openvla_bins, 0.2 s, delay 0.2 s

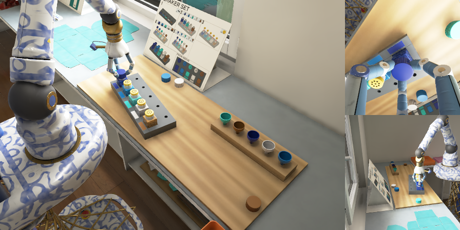R -213 -178 1191, 2 73 68, 55 -58 60, 33, tips 0 -24 145, 21 12 145, -22 12 145. Base. Camera 798, -2 -72 -69

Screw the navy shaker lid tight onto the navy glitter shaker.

128 128 128 129 182 182 34 128 128 128 128 128 128 128 128 128 128 128 128
